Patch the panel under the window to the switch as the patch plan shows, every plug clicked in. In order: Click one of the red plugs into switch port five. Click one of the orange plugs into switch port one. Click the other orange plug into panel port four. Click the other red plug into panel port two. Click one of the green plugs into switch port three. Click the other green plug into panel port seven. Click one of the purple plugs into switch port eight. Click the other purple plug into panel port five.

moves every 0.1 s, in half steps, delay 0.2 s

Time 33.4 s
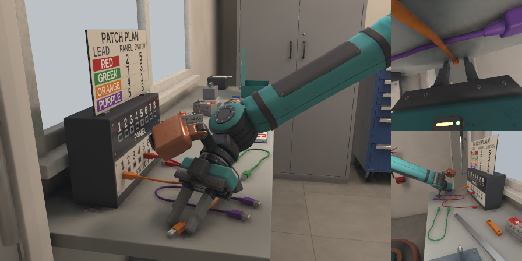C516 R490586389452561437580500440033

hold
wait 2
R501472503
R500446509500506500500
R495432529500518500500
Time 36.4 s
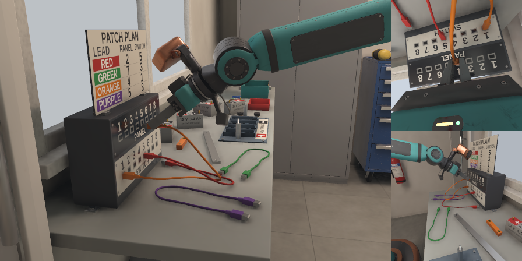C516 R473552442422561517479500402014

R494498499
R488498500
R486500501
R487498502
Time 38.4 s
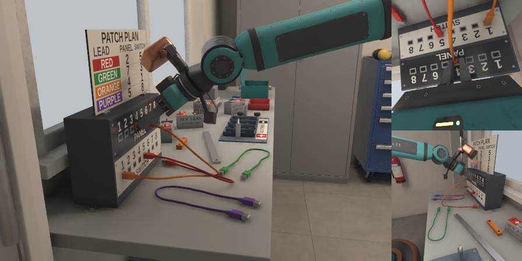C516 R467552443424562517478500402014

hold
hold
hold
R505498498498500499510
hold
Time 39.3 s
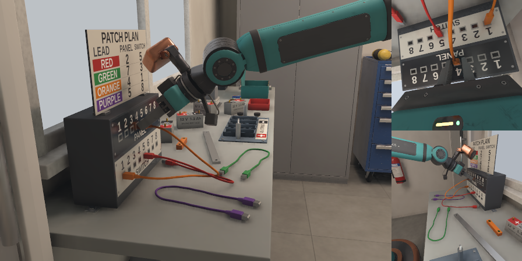C516 R468552443423561517478500402024

R524482495
R547466490500500500503
R582454482
R605458481500504500500
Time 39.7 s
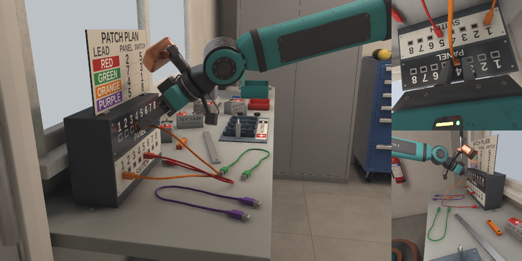C516 R468552443423561517478500402024

R618484498502510501500
R620514524502520501503
R604544556500528500500
R583560581500536500500
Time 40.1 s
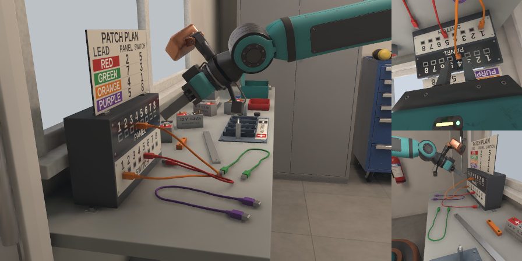C516 R484546441423561519476500403027

R549568601500540500500
R514568605503538499500
R467560587501530498500
R431554562501518498503
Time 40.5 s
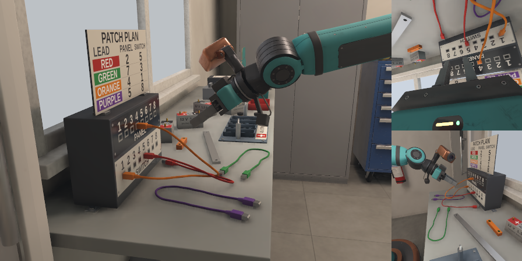C516 R499555453427560533459500409030

R427554539
R444556526
R471546516
R485532510
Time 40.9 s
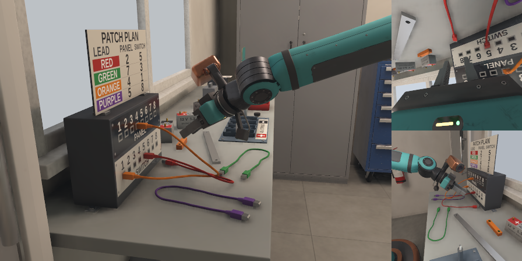C516 R490565465433561542447500415033

hold
R499506502
hold
hold
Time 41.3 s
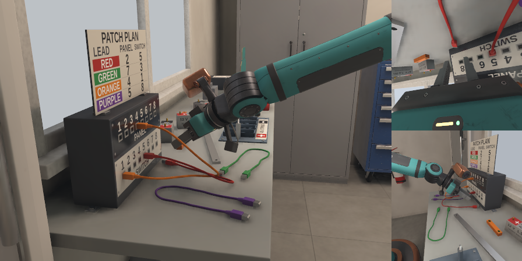C516 R486572467433561543447500415033

hold
R495516504
R489536508
R482552511499500502500
R479556513
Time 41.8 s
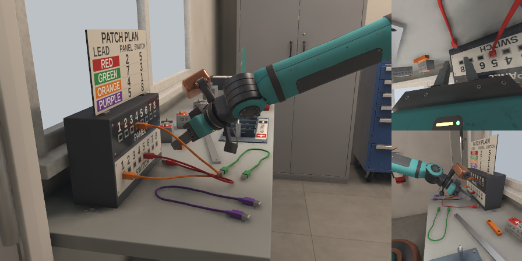C516 R486573467433561543447500415033

R480548514
R481538513
R485524510
R489516508
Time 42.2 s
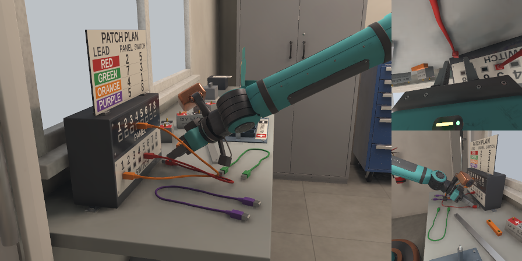C516 R482582469432560542447500415033

R493508505
hold
hold
R502498501500500500467
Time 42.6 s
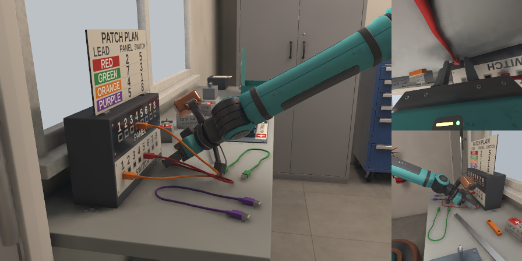C516 R480586471432560542447500415033

hold
hold
hold
hold
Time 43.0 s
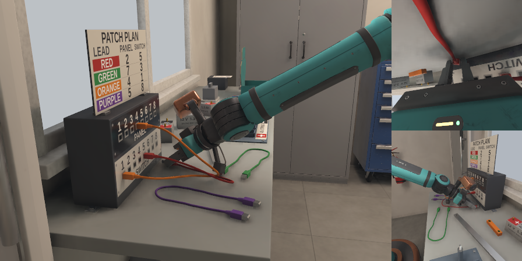C516 R480586471432560542447500415014

hold
R510476494
R519454487
R529426482
R535412478
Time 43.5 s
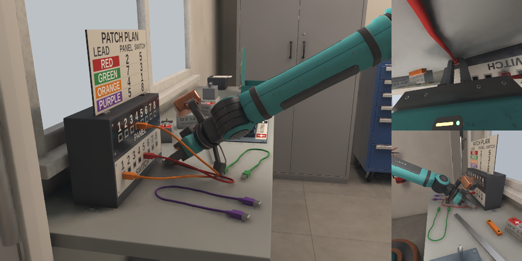C516 R480585471432560542447500415014

R537404475
R542402471500498500500
R551412455500494500500
R560424438500488500500
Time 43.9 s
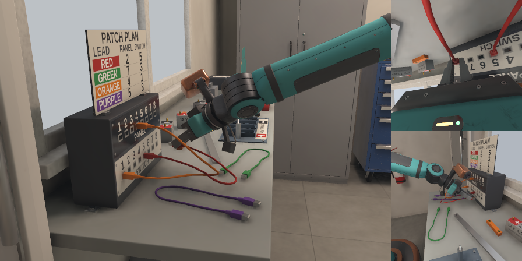C516 R486570467432560542447500415014

R566438416500484500500
R561448399500480500500
R549452388500478500500
R529452383500476500500
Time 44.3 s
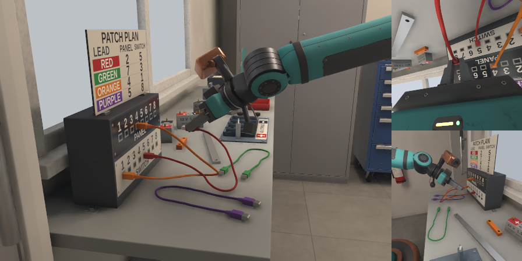C516 R496557456430560538453500412014

R495454387500476500500
R458456396498476499500
R420464423498478499500
R393474446498480499500
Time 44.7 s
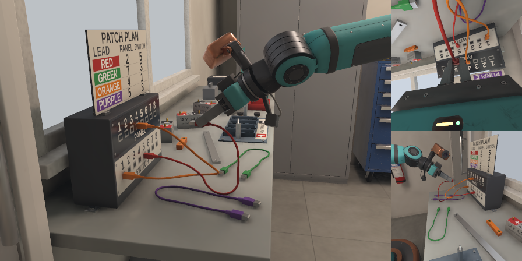C516 R500549437425560529465501406014

R378484468499484502500
R381494479499486502500
R412514489
R443532495
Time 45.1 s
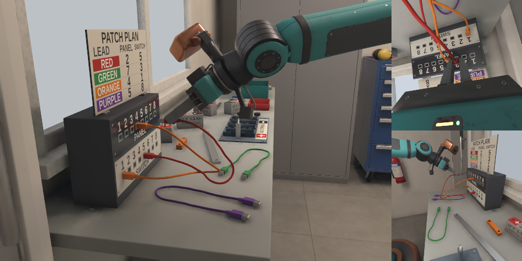C516 R482545428423561520475500403014

R470534499
R483528502
R492516502
hold
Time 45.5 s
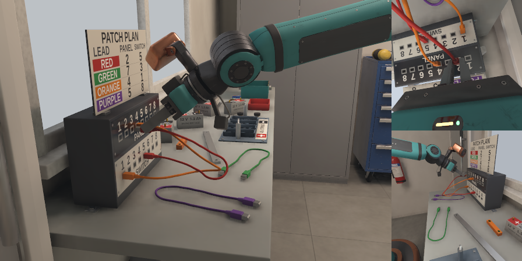C516 R471550426422560518478500402014

hold
hold
R492502502
R484504505
R481504505500498500500
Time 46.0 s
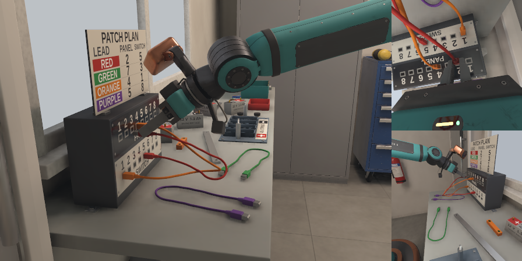C516 R470552427422560518478500402014

R484500505
R488496505
R489496503
R489498503
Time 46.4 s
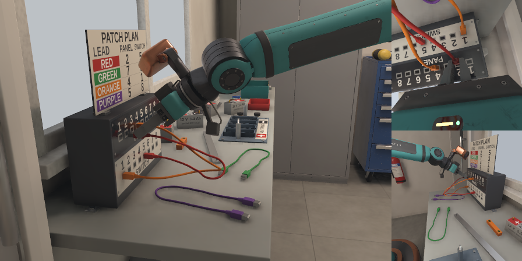C516 R467553427422561517479500402014

R489498503
R486498504
R484498505
R484498505
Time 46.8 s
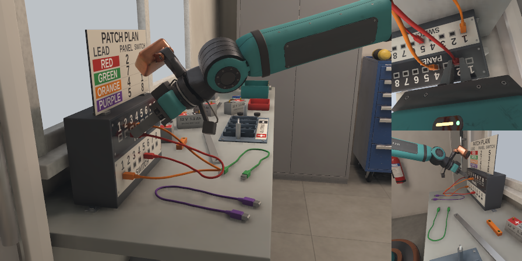C516 R466553428422561517479500402014

R482498504
R479498504
R479498504
R482498504
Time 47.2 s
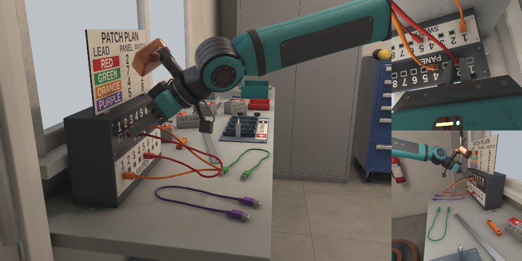C516 R464553428423561517479500402014

hold
R485500503502500505500
hold
hold
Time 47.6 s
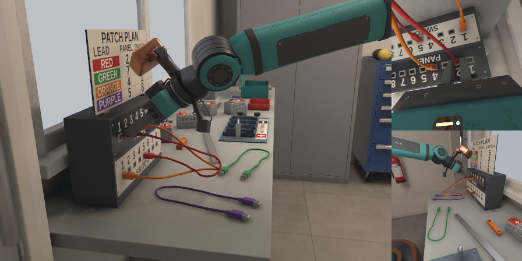C516 R463553428423562517479500402014

hold
R496500503
R504500500
R507500499
hold
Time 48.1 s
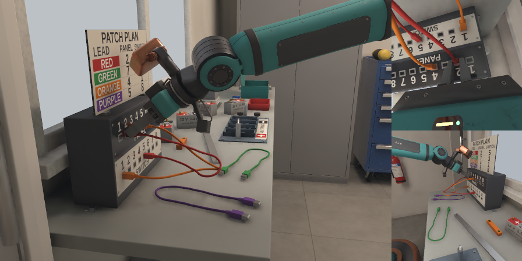C516 R463553428423562517478500402014

hold
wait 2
R503496499500500500500
hold
hold
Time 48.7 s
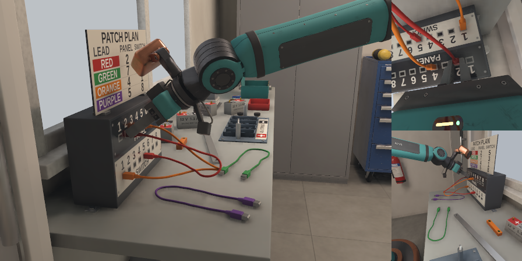C516 R463553428422560517479500402014

hold
R503498499
hold
hold
hold
R503498499500500500510
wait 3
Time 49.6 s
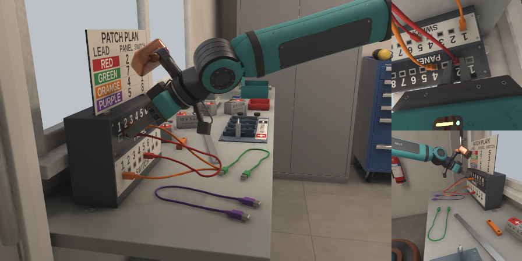C516 R463553428422560517478500402015

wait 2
R525482496
R550470494500496500503
R577468498500486500500
R590478507501474498500
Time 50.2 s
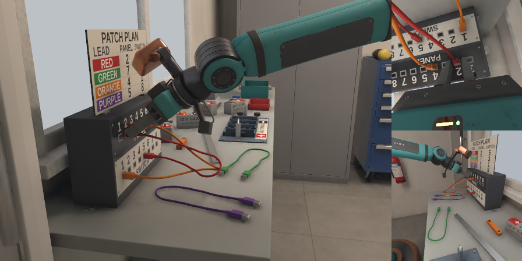C516 R465552428422560517478500402024

R587494517501466498500
R577502523500464500500
R569510525500464500500
R567512524500462500500
